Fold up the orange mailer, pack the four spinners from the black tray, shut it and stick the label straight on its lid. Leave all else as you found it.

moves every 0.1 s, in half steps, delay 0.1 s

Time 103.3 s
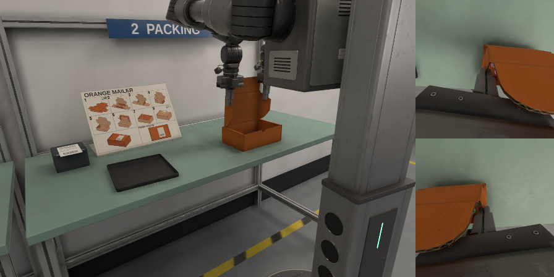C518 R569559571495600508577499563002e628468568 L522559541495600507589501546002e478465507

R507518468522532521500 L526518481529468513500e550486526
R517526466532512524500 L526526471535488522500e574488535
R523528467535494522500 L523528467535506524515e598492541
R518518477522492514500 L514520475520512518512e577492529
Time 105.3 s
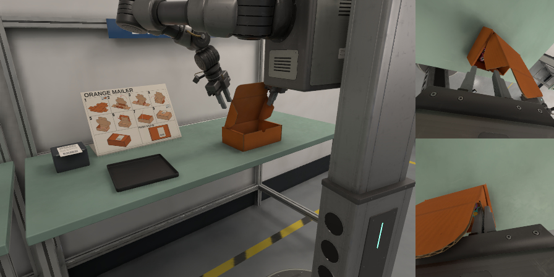C518 R572564563478591534585501552002e633474570 L519554524540586531548451573036e444470472

L509478513498482435500
L510478515498480435500
L510478515495480435500
L509480513495480435500
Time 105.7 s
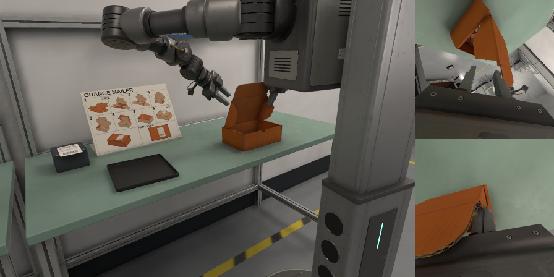C518 R572564563478591534585501552002e633474570 L521550526569562537512439579039e437482455

L507480513498480435500
L504478512498480435500
L504478512498480435500
L502478513495480435500e512570479
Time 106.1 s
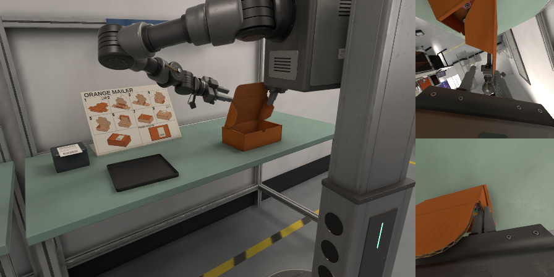C518 R572564563478591534585501552002e633474570 L522546529584528546475444579039e435495446

L501480512496482439500e515566487
L500488507498488460500
hold
hold
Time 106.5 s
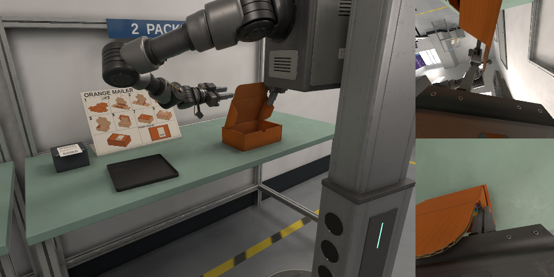C518 R572564563478591534585501552002e633474570 L522542531584501555450459577039e438507443

hold
hold
hold
L530498521500502500495
L556498541499502498487
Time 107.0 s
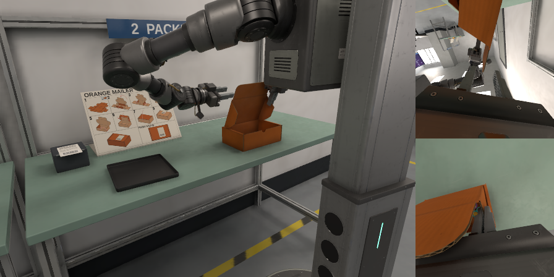C518 R572564563478591534585501552002e633474570 L522542531583500555450459576039e438508443

L569498549499502498500
L561500540500500500465
L536500523
L513500508500500500500
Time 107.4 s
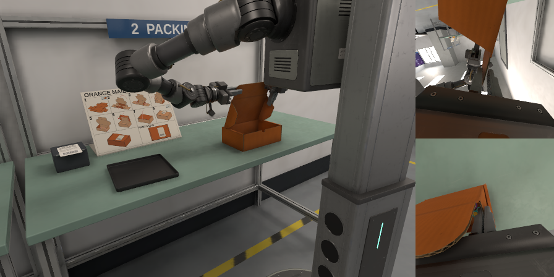C518 R572564563478591534585501553002e633474570 L535542539584500554451460577005e442513454

hold
L501500502
hold
R500502500500500500515
R500502500500500500512
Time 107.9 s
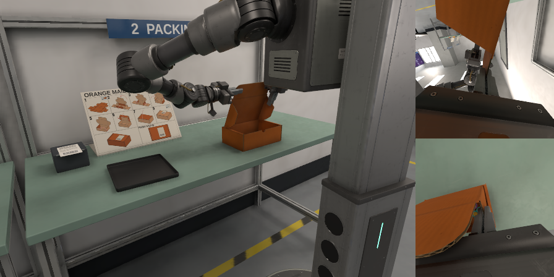C518 R572564563478591534585501552002e633474570 L535542540584500554451460577002e443513455

hold
hold
R502496499501500502508
R506476491
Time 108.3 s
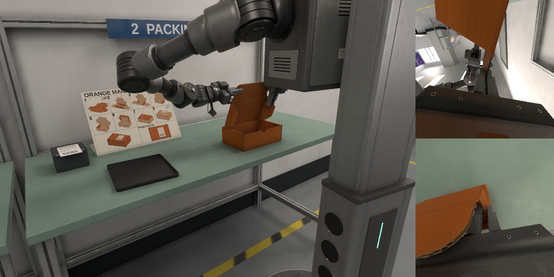C518 R572565563478591534585501552014e633474570 L535542540584500554451460577002e443513455

R516456488500500500521
R540458504
R564472528500500500520
R586490552e618494504
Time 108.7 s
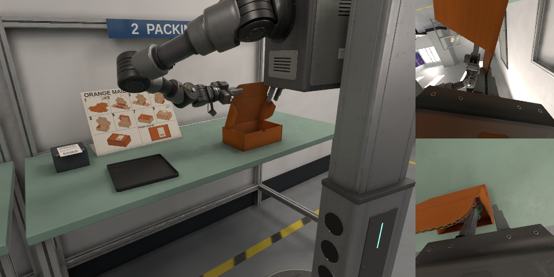C518 R576558562478591534585501552035e636469570 L535542540584500554451460577002e443513455

R590496561497496500508 L503504498502500503500
R549496541494480495500 L509510489522500514500e500498503
R502490516491460491508 L515516480543500529500
R471486501489448488500 L516524474556500537500
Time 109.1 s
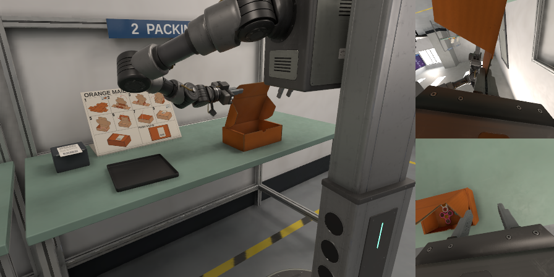C518 R591557572477592531582501557057e659469570 L536542539584500554452453574002e443513455

R467486499490446485507 L515528472557502538500
R469486498490446485500 L515534472557502538500
R470484497489446488507 L516538471557502538500
R468484496489446488500e458478500 L516542471557500538500e507514500
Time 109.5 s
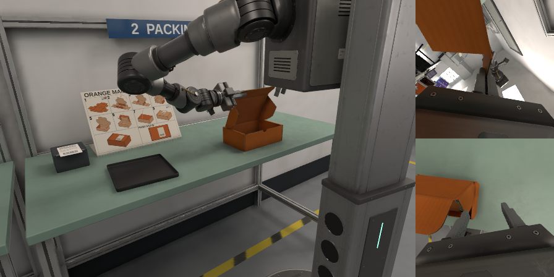C518 R585554572478596516556499583072e657467570 L539546535584500554469418548002e443515455

R463486492488446487508 L513544471557500538500
R460488489488446487500 L511548475556502537500
R458490486489446488507 L511552477556502537500
R463494482489446488500 L510556480553502536500
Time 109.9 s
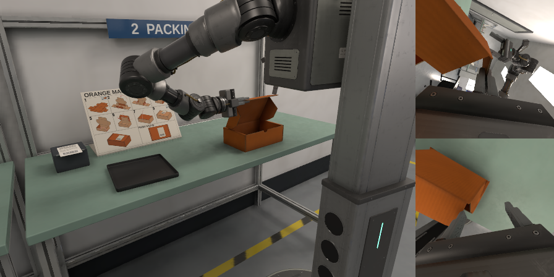C518 R578551570483599500521504598087e647463570 L542552530584499554494401508002e445517455

R463498475488446487507 L506550488556498537500
R458502469490446485500 L504544492560498539500e513518511
R452508460490446485507 L503544493560498539500e512516513
R445512451491446487500 L502542496560500539500
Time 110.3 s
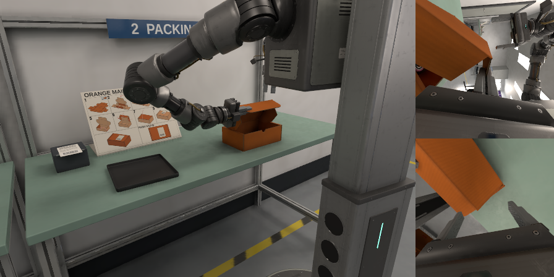C518 R570551566495599488484511598100e631461568 L544562527584500554519407470002e447522456

R442516446489450488503 L500540497554500535500
R451530452490460490500 L500526497536500523500
R468550459494470492500
R490572468498484497500 L500502500
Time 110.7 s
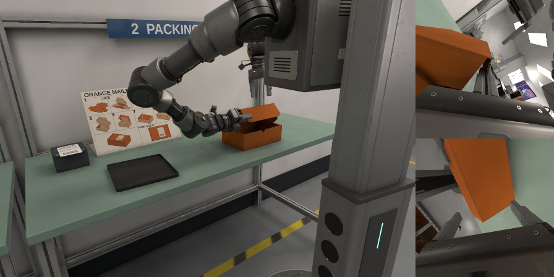C518 R559554556509598481453521586110e610462561 L544570526584500554538429441002e450525458

R504582478500494500497
R510568486
R507544493500500500493
R504528495
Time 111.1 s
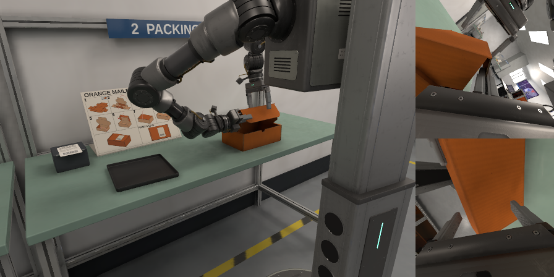C518 R559569551512597481447523582109e604471560 L544570526584500554539430440002e450525458

R502522496
R502516496
L501500502503500500500
R503506498
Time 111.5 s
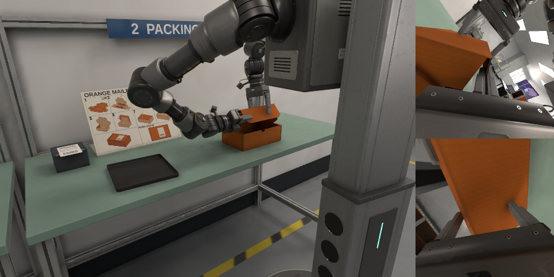C518 R559573550512598481447522582103e604474561 L544570526584501554539430440002e450525458

hold
hold
L501498502502500499514
L501498502502500499512
hold
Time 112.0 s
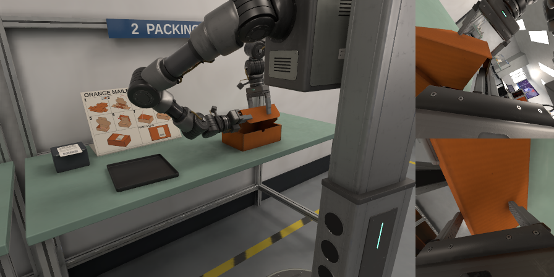C518 R559573550512598482447522582103e605474561 L544570526584500554539430440002e450525458

hold
hold
hold
L488500494
L467500482
